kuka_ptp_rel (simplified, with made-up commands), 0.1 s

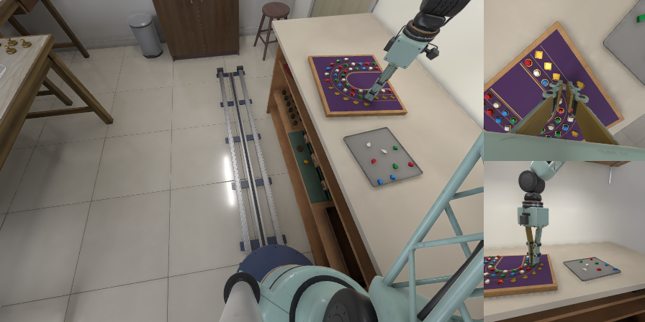R joints -5 43 93 0 44 -71, 864 76 48, 1 0 -100, -97 23 -1, 11. Torso joints 34. Base. Camera 34 242 625, 41 23 -88, 50 -87 0

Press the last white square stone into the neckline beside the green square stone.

PTP_REL {A1 0.02, A2 -0.36, A3 -0.14, A4 0.06, A5 0.51, A6 -0.07}
GRIP(21.5)
